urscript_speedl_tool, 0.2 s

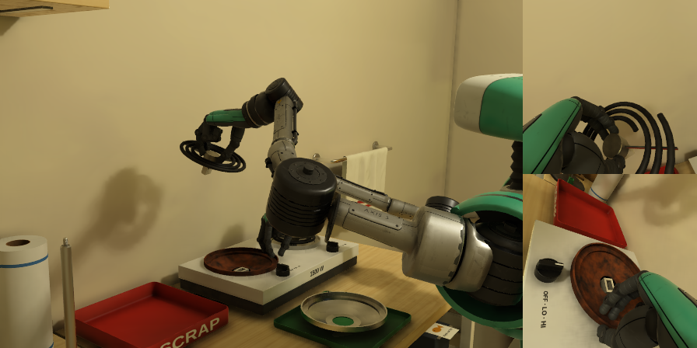R 42 464 1400, -6 100 -3, -94 -7 -33, 12, tips 15 33 124, 24 60 125, 6 61 125, -10 40 66, -22 39 60. L -105 184 1227, -39 90 20, 79 44 -43, 27, tips 16 -26 124, 24 -68 125, 7 -68 125, -10 -43 56, -22 -42 51. Base. Camera 556, 0 18 98, 100 -1 0

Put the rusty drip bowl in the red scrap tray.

speedl(in_tool([0.001, -0.001, 0.034, 0.00, 0.00, 0.00]), a=5) # right
rq_move(221) # right
set_thumb([0.000, 0.000, 0.000]) # right
set_index([0.000, 0.000, 0.000]) # right
set_middle([0.000, 0.000, 0.000]) # right
set_ring([0.000, 0.000, 0.000]) # right
set_little([0.000, 0.000, 0.000]) # right
speedl(in_tool([0.000, 0.000, 0.000, 0.00, 0.00, 0.00]), a=5) # left
rq_move(222) # left
set_thumb([0.000, 0.000, 0.000]) # left
set_index([0.000, 0.000, 0.000]) # left
set_middle([0.000, 0.000, 0.000]) # left
set_ring([0.000, 0.000, 0.000]) # left
set_little([0.000, 0.000, 0.000]) # left
set_base([0.000, 0.000, 0.00])
